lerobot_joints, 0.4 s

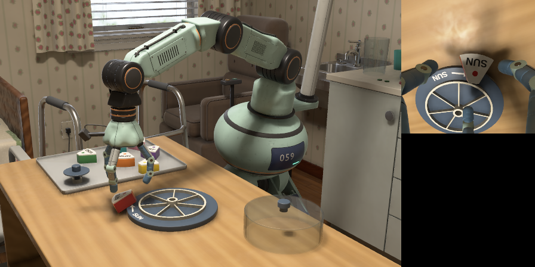R joints 72 60 45 11 69 152, 193 -666 85, 2 -5 -100, -67 74 -5, 92, tips 0 -54 147, 47 27 146, -47 27 147. Torso joints 192. Base. Camera 1269 -1108 556, -81 50 -30, 52 85 0
{"j1.pos": 72.1, "j2.pos": 59.9, "j3.pos": 45.4, "j4.pos": 10.8, "j5.pos": 68.5, "j6.pos": 152.5, "grip.pos": 65, "thumb_x.pos": 0.0, "thumb_y.pos": -54.0, "thumb_z.pos": 146.7, "index_x.pos": 46.7, "index_y.pos": 26.8, "index_z.pos": 146.4, "middle_x.pos": -46.6, "middle_y.pos": 27.0, "middle_z.pos": 146.9, "t1.pos": 191.9, "forward.pos": 0.0, "left.pos": 0.0, "turn_left.pos": 0.0}

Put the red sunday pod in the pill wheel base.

{"j1.pos": 73.1, "j2.pos": 61.3, "j3.pos": 45.6, "j4.pos": 10.8, "j5.pos": 66.2, "j6.pos": 157.9, "grip.pos": 65, "thumb_x.pos": 0.0, "thumb_y.pos": -53.5, "thumb_z.pos": 146.6, "index_x.pos": 46.6, "index_y.pos": 27.0, "index_z.pos": 146.4, "middle_x.pos": -46.3, "middle_y.pos": 26.5, "middle_z.pos": 146.4, "t1.pos": 191.9, "forward.pos": -0.1, "left.pos": 0.2, "turn_left.pos": 0.0}
